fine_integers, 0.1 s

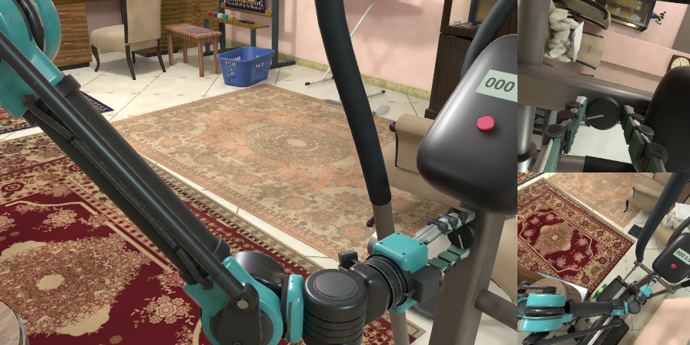R 954 387 950, 43 90 0, -4 2 100, 47. Camera 965 -298 1344, -39 82 -43, 90 43 0
95413,38732,95039,4017,19646,19488,4706

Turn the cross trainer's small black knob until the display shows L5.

95263,38418,95093,4027,19642,19501,7033
